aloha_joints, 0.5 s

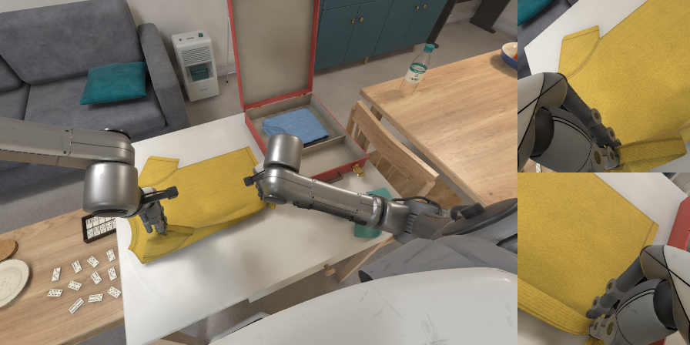R joints 13 37 -39 128 22 -98 57, 459 -209 47, -31 1 -95, 95 -3 -31, 0, tips 18 44 134, 27 57 137, 8 52 133, -11 51 132. L joints 94 40 -111 115 -119 57 -76, 463 80 105, -30 1 -95, -95 3 30, 0, tips 17 -42 135, 25 -53 135, 8 -53 135, -11 -51 132. Torso joints 772. Base. Head -24 53. Camera 122 -31 682, 54 -25 -80, -41 -91 0
[1.637, 0.702, -1.930, 2.002, -2.082, 0.992, -1.328, 0.00, 0.017, -0.042, 0.135, 0.025, -0.053, 0.135, 0.008, -0.053, 0.135, -0.011, -0.051, 0.132, 0.226, 0.648, -0.689, 2.242, 0.388, -1.713, 0.986, 0.00, 0.018, 0.044, 0.134, 0.027, 0.057, 0.137, 0.008, 0.052, 0.133, -0.011, 0.051, 0.132, 0.772, 0.000, 0.000, 0.000, -0.425, 0.930]

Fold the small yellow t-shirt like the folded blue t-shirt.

[1.611, 0.696, -1.950, 1.710, -1.771, 0.858, -1.732, 0.00, 0.023, -0.084, 0.111, 0.018, -0.029, 0.123, 0.006, -0.041, 0.128, -0.011, -0.051, 0.132, 0.303, 0.623, -0.653, 2.149, 0.540, -1.782, 0.962, 0.00, 0.023, 0.084, 0.111, 0.019, 0.030, 0.123, 0.006, 0.044, 0.129, -0.011, 0.051, 0.132, 0.774, 0.000, 0.000, 0.000, -0.425, 0.930]
